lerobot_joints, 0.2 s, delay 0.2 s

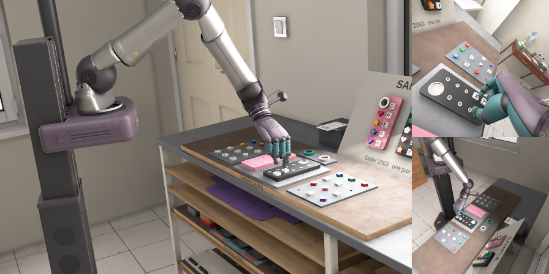R joints 23 60 31 99 88 -58 -42, 556 -92 73, 0 0 -100, 34 -94 0, 13, tips 15 27 125, 15 67 125, 6 43 74, -10 40 66, -22 39 60. Torso joints 831. Base. Camera 145 -1604 639, 12 95 -29, 98 -16 -10
{"j1.pos": 23.0, "j2.pos": 59.5, "j3.pos": 31.5, "j4.pos": 99.2, "j5.pos": 87.7, "j6.pos": -57.6, "j7.pos": -41.7, "grip.pos": 13, "thumb_x.pos": 15.3, "thumb_y.pos": 27.2, "thumb_z.pos": 124.5, "index_x.pos": 14.8, "index_y.pos": 66.8, "index_z.pos": 125.3, "middle_x.pos": 6.3, "middle_y.pos": 43.5, "middle_z.pos": 73.8, "ring_x.pos": -9.7, "ring_y.pos": 39.8, "ring_z.pos": 66.1, "little_x.pos": -21.5, "little_y.pos": 39.3, "little_z.pos": 59.8, "t1.pos": 830.6, "forward.pos": 0.0, "left.pos": 0.0, "turn_left.pos": 0.0}

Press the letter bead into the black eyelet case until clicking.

{"j1.pos": 22.3, "j2.pos": 61.5, "j3.pos": 30.6, "j4.pos": 98.6, "j5.pos": 86.3, "j6.pos": -57.2, "j7.pos": -40.1, "grip.pos": 13, "thumb_x.pos": 15.2, "thumb_y.pos": 27.3, "thumb_z.pos": 124.5, "index_x.pos": 14.5, "index_y.pos": 66.8, "index_z.pos": 125.2, "middle_x.pos": 5.9, "middle_y.pos": 43.2, "middle_z.pos": 73.3, "ring_x.pos": -9.7, "ring_y.pos": 39.8, "ring_z.pos": 66.1, "little_x.pos": -21.4, "little_y.pos": 39.4, "little_z.pos": 59.8, "t1.pos": 830.5, "forward.pos": 0.1, "left.pos": 0.0, "turn_left.pos": 0.0}
